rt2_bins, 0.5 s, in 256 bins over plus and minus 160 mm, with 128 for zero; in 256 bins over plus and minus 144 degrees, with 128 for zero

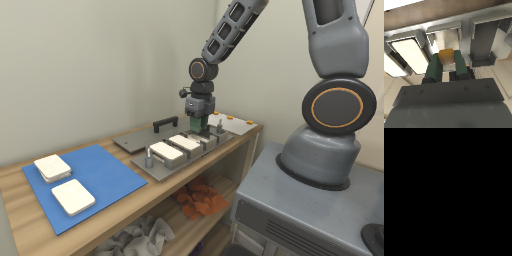R 400 -18 932, 0 0 -100, -12 -99 0, 27. Base. Camera 110 482 1164, 49 -78 -38, -83 -56 7

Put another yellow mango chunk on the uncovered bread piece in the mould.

0 128 128 108 128 128 128 185 128 128 128
